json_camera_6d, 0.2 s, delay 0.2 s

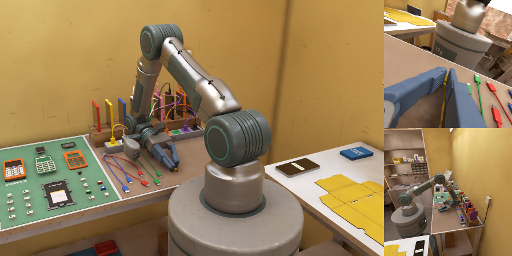R -65 129 1241, 57 61 -56, -79 19 -59, 5. Base. Camera 622, 3 -92 -39
{"arm": {"position": [-0.065, 0.129, 1.241], "rotation": [0.247, -0.772, -0.586, -0.787, 0.194, -0.586], "gripper": 0.005}, "base": [0.000, 0.000, 0.000]}

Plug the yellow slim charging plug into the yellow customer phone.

{"arm": {"position": [-0.065, 0.122, 1.238], "rotation": [0.251, -0.767, -0.590, -0.786, 0.193, -0.587], "gripper": 0.000}, "base": [0.000, 0.000, 0.000]}
